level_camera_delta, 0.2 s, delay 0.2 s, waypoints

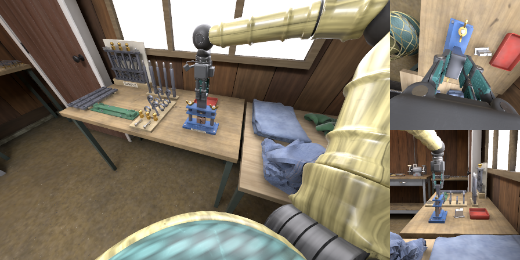R 35 304 595, 0 100 -1, 32 1 95, 29. Base. Head -21 42. Camera 514, 0 67 74, 100 0 0

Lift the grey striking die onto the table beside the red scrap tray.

R500445499501501500487 B500500500
